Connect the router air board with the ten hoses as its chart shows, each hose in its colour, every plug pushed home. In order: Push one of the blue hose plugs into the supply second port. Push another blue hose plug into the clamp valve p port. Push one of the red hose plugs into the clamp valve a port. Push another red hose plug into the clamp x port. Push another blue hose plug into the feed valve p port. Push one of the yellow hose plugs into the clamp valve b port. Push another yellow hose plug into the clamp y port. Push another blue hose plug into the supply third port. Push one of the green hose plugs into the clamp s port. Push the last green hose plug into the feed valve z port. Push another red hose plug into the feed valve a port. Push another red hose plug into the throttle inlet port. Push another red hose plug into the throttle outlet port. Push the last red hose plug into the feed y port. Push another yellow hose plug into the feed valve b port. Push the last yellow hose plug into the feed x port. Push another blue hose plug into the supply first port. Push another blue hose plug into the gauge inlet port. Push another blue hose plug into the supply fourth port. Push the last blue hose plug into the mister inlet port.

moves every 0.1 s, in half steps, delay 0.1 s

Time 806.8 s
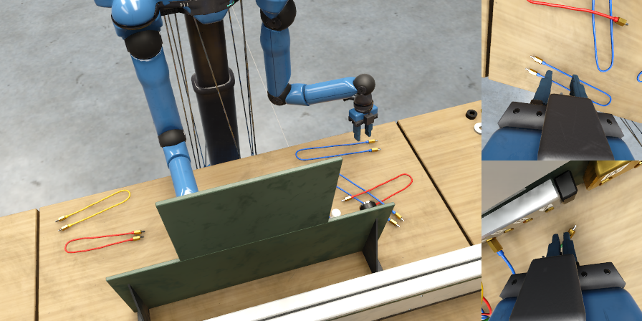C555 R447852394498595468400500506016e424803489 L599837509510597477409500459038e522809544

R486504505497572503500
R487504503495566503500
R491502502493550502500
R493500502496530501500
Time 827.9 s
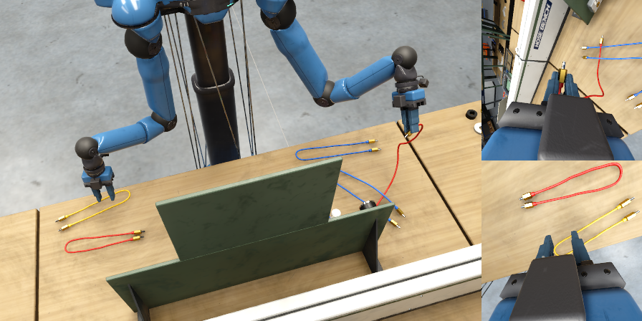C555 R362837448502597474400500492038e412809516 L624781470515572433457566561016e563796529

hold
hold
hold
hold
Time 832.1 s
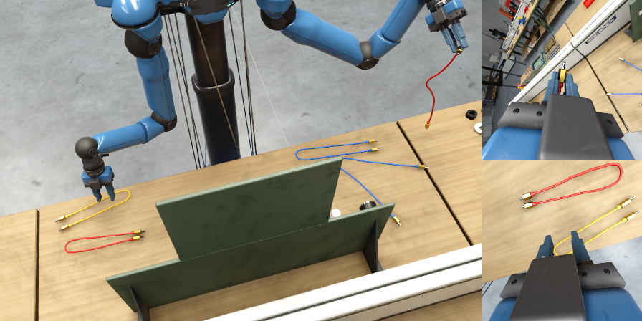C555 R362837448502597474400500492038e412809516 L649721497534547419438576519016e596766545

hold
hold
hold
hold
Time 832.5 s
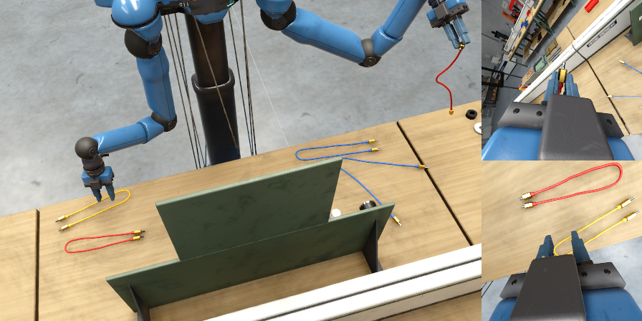C555 R362837448502597474400500492038e412809516 L649718497533546418438577518016e597764546

hold
hold
hold
hold
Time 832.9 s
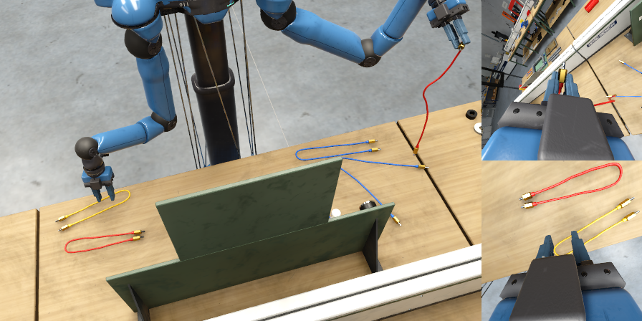C555 R362837448502597474400500492038e412809516 L649718497533546418438577518016e597764546

hold
hold
hold
hold
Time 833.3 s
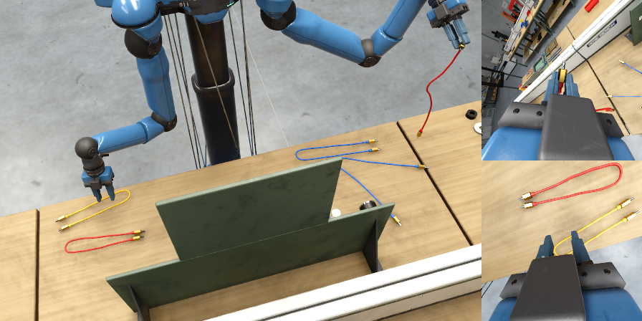C555 R362837448502597474400500492038e412809516 L649718497533546418438577518016e597764546

hold
hold
hold
hold
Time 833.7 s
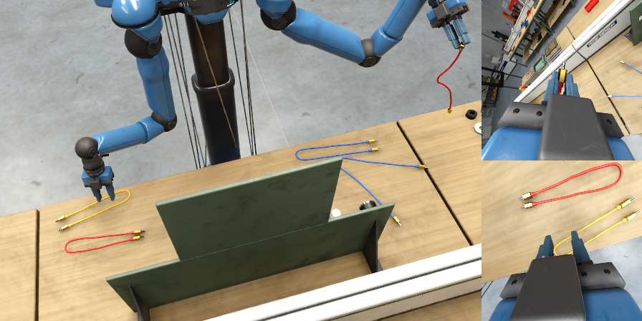C555 R362837448502597474400500492038e412809516 L649718497533546418438577518016e597764546

hold
hold
hold
hold
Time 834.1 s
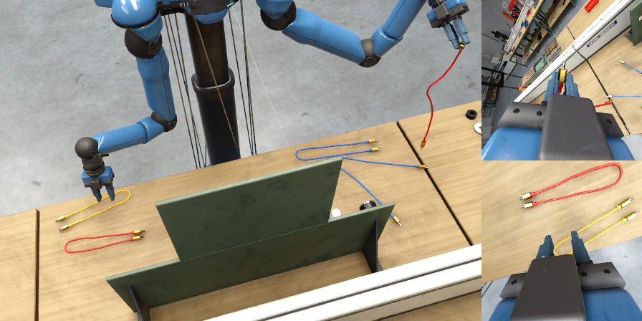C555 R362837448502597474400500492038e412809516 L649718497533546418438577518016e597764546

hold
hold
hold
hold
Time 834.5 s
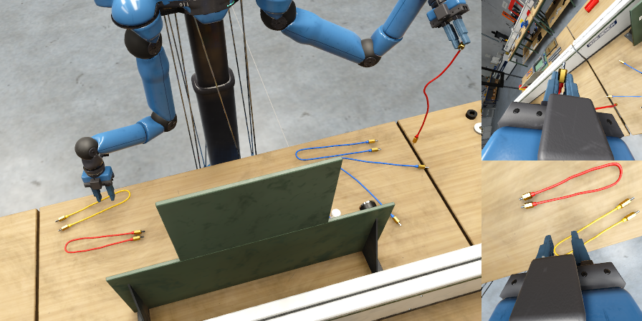C555 R362837448502597474400500492038e412809516 L649718497533546418438577518016e597764546

hold
hold
hold
hold
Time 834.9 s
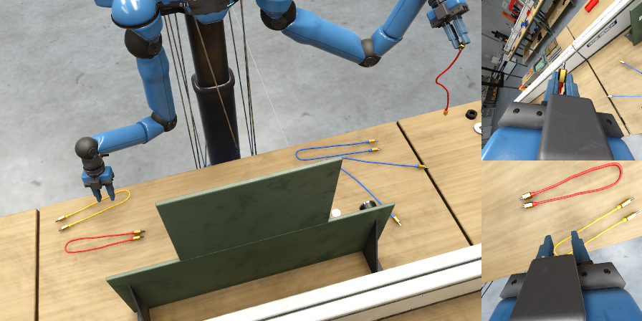C555 R362837448502597474400500492038e412809516 L649718497533546418438577518016e597764546

hold
hold
hold
hold
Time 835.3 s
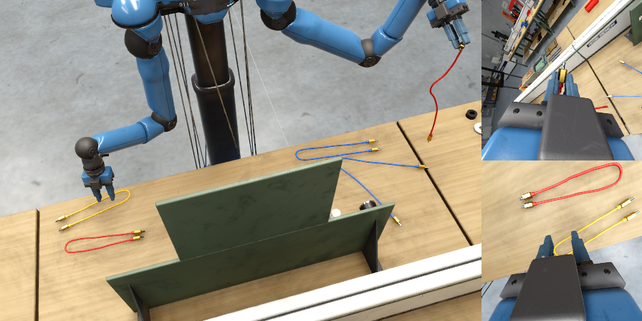C555 R362837448502597474400500492038e412809516 L649718497533546418438577518016e597764546

hold
hold
hold
hold
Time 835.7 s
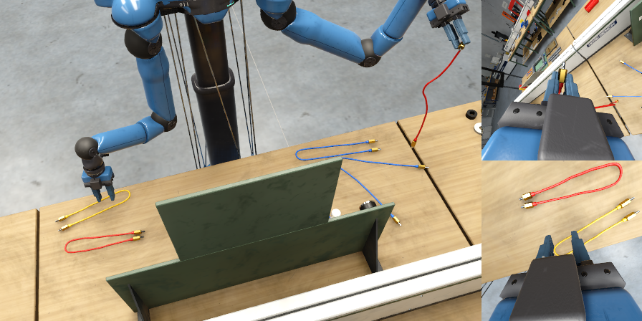C555 R362837448502597474400500492038e412809516 L649718497533546418438577518016e597764546

hold
hold
hold
hold
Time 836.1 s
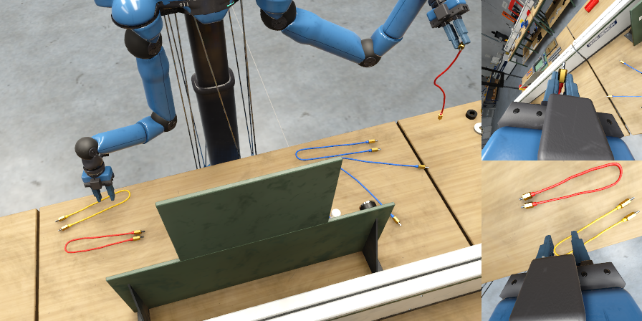C555 R362837448502597474400500492038e412809516 L649718497533546418438577518016e597764546

hold
hold
hold
hold
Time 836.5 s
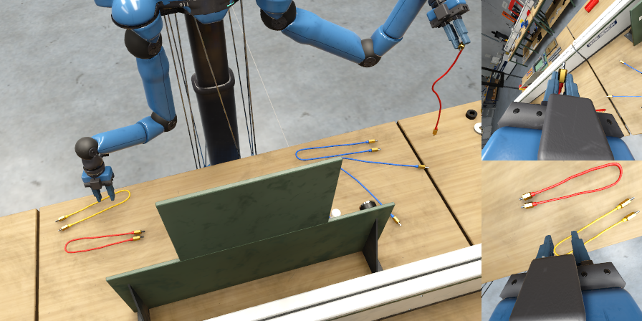C555 R362837448502597474400500492038e412809516 L649718497533546418438577518016e597764546

hold
hold
hold
hold
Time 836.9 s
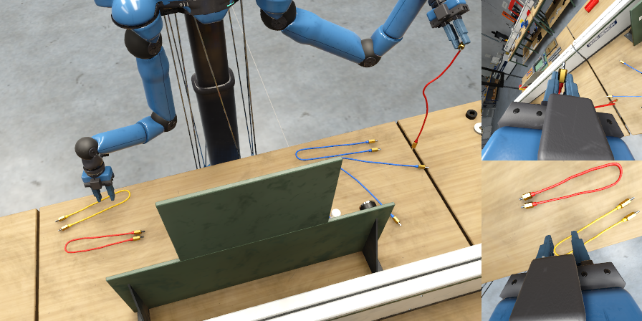C555 R362837448502597474400500492038e412809516 L649718497533546418438577518016e597764546

hold
hold
hold
hold
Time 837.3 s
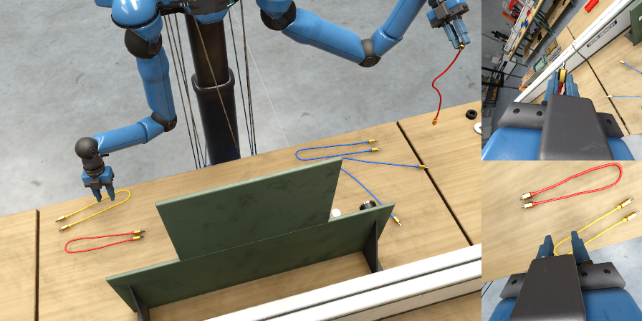C555 R362837448502597474400500492038e412809516 L649718497533546418438577518016e597764546

hold
hold
hold
hold
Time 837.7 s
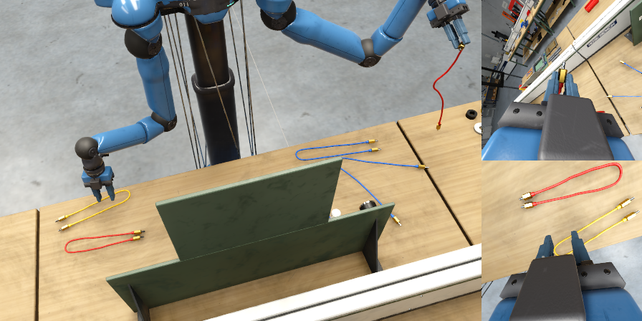C555 R362837448502597474400500492038e412809516 L649718497533546418438577518016e597764546

hold
hold
hold
hold
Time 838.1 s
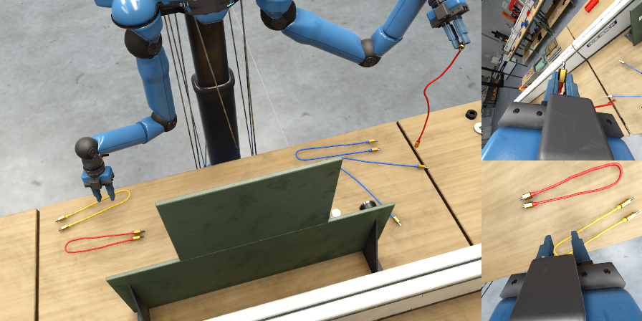C555 R362837448502597474400500492038e412809516 L649718497533546418438577518016e597764546

hold
hold
hold
hold
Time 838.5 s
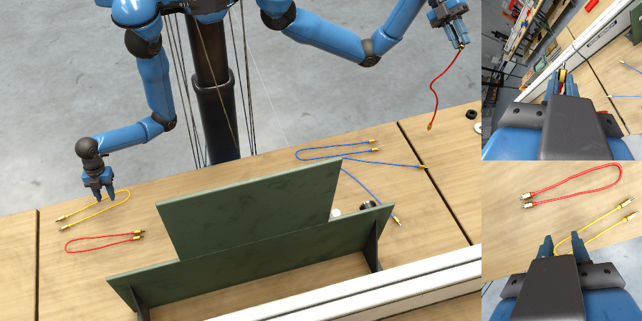C555 R362837448502597474400500492038e412809516 L649718497533546418438577518016e597764546

hold
hold
hold
hold
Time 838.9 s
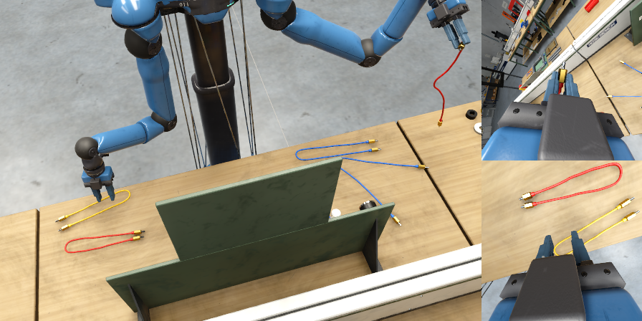C555 R362837448502597474400500492038e412809516 L649718497533546418438577518016e597764546

hold
hold
hold
hold
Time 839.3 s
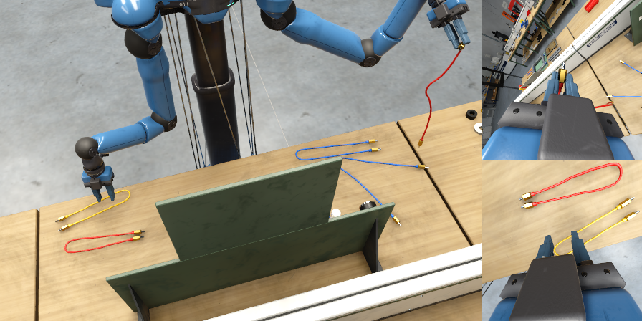C555 R362837448502597474400500492038e412809516 L649718497533546418438577518016e597764546

hold
hold
hold
hold
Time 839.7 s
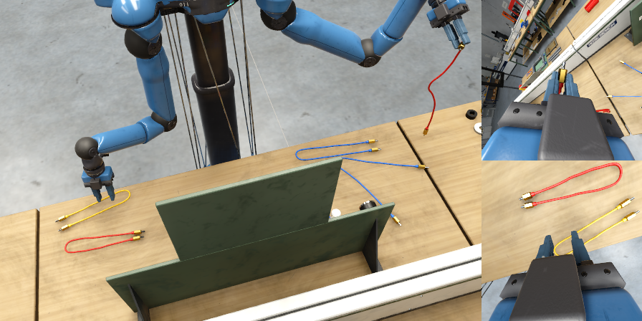C555 R362837448502597474400500492038e412809516 L649718497533546418438577518016e597764546

hold
hold
hold
hold
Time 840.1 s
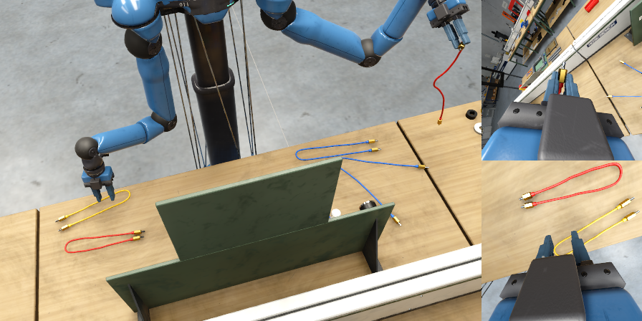C555 R362837448502597474400500492038e412809516 L649718497533546418438577518016e597764546

hold
hold
hold
hold
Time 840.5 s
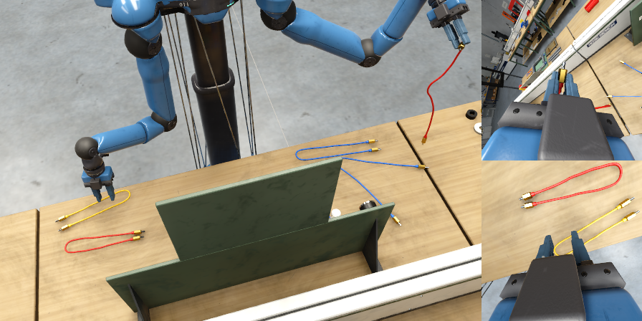C555 R362837448502597474400500492038e412809516 L649718497533546418438577518016e597764546

hold
hold
hold
hold
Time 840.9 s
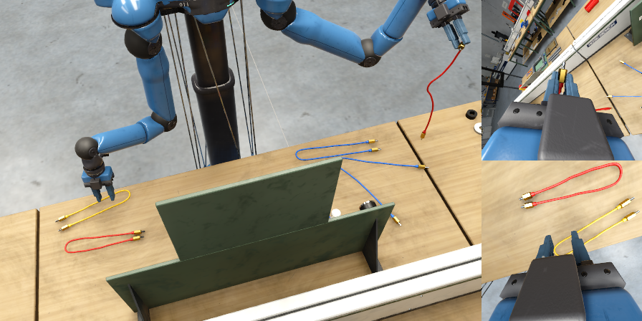C555 R362837448502597474400500492038e412809516 L649718497533546418438577518016e597764546

hold
hold
hold
L480502497502504507500
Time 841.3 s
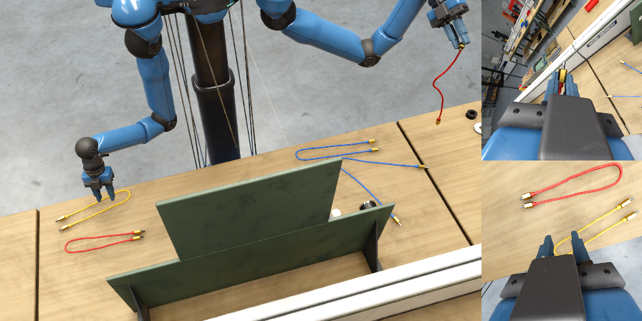C555 R362837448502597474400500492038e412809516 L649718497533546418438577518016e597764546

L459504492502512517500
L428506484493520527500
L398506478482526537500
L380508476480532546500
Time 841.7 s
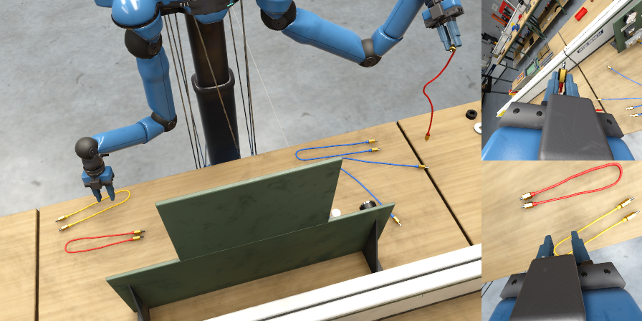C555 R362837448502597474400500492038e412809516 L640719495521548415431569522016e597765545

L372508475484538556500
L370506477488544561500
L371506479494546563500
L371508481502548558500
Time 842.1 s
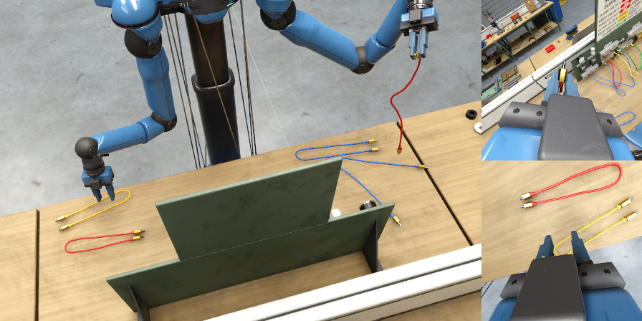C555 R361837448502597474400500492038e412809516 L612721490480537409416542535016e592772544

L372508484509550554500
L374508484515548547500
L374508484516546541500
L379508479515536537500
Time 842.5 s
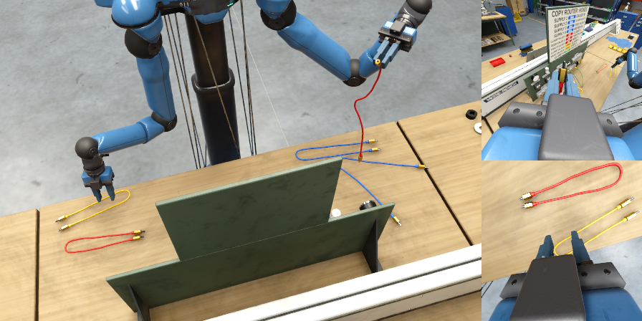C555 R362837448502597474400500492038e412809516 L585722486438525426424505565016e585779535

L385512473516526533500
L389518467525520525500
L396524461531512514500
L424536450531500500500
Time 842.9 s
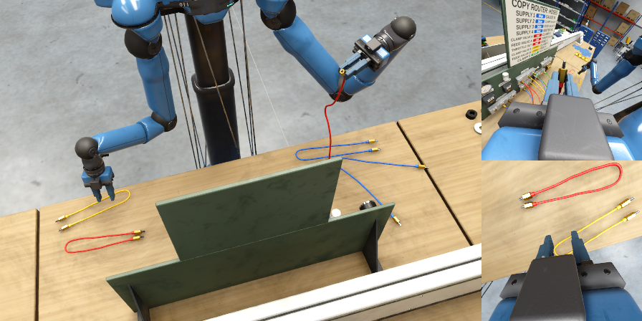C555 R362837448502597474400500492038e412809516 L559725480419517444442478578016e574787525

L457548435526486488500
L495562414514468479500
L524572397505454474500
L535576397500446469500
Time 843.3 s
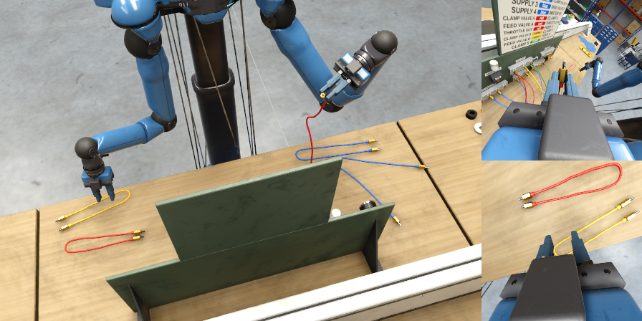C555 R361837448502597474400500492038e412809516 L549736466426532441433469567016e565791517

L532574407499442465500
L524574422499442463500
L513574433501446463500
L493576438503452472500
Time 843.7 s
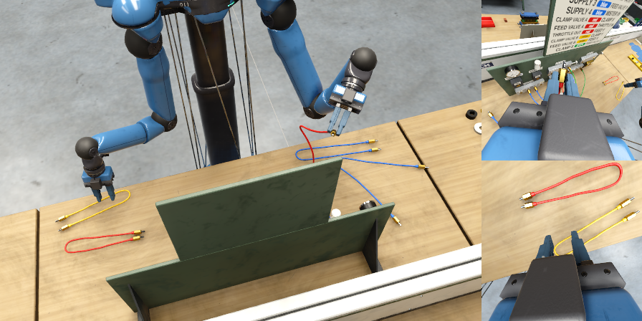C555 R362837448502597474400500492038e412809516 L555752445465545418407489534016e551798516

L472578441505462479500
L453586457518474488500
L438594476530484495500
L422596490535492499500
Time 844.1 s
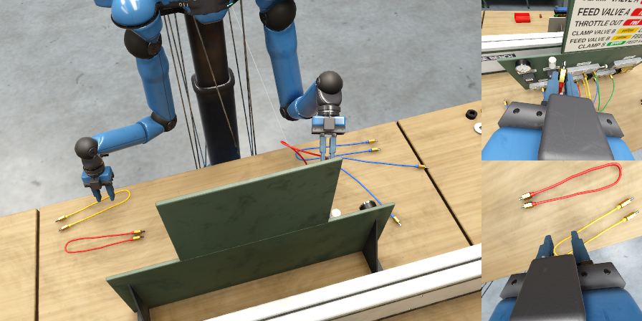C555 R361837448502597474400500492038e412809516 L549770433496555416400503507016e532805521

L409594499537494501500
L403584506534492503500
L401570516530492504500
L391550532524494504500
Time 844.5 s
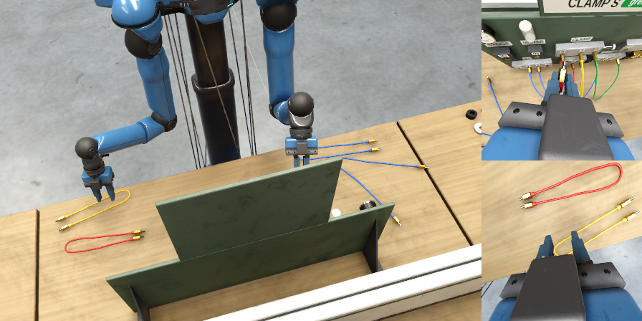C555 R362837448502597474400500492038e412809516 L530790432501575434400502501016e522806524

L378534539516496502500
L379522523512496503500
L384520501512496503500
L388520488512494503500
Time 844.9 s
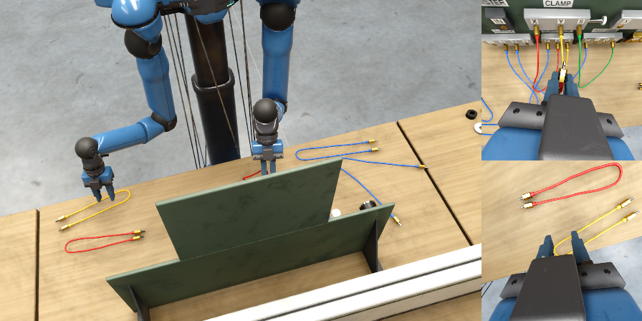C555 R362837448502597474400500492038e412809516 L505799438502583444400500496016e515807526

L389520482509494504500
L389520482509496504500
L391522480510494502500
L406532472508490502500
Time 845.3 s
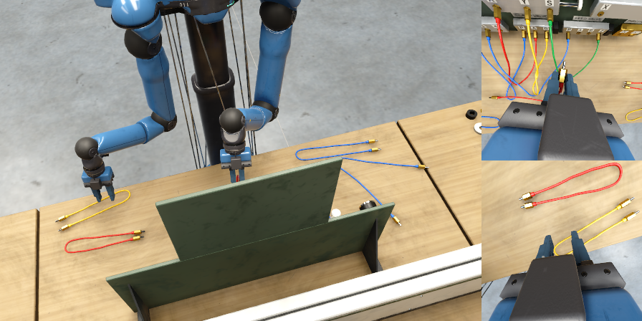C555 R362837448502597474400500492038e412809516 L480804435503587451400499491016e506804519

L426546460508486502500
L451564448506484501500
L470578439504484501500
L491588440502488500500
